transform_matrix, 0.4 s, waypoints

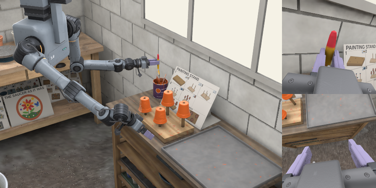R 734 -298 1177, 38 52 -76, 80 -59 0, 94. L 491 629 1133, 84 54 -2, 54 -84 0, 20. Base. Camera 1303 -1848 2300, -31 82 -48, 94 35 -1
right matrix: 0.453 0.804 0.385 0.734 0.615 -0.594 0.519 -0.298 0.646 0.002 -0.764 1.177; gripper: 0.094
left matrix: 0.011 0.540 0.842 0.491 0.011 -0.842 0.540 0.629 1.000 0.004 -0.015 1.133; gripper: 0.020
base: 0.000 0.000 0.000

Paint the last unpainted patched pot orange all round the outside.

right matrix: 0.453 0.804 0.385 0.734 0.614 -0.595 0.519 -0.298 0.646 0.001 -0.764 1.177
left matrix: 0.038 0.504 0.863 0.492 0.029 -0.864 0.503 0.624 0.999 0.006 -0.047 1.191; gripper: 0.000
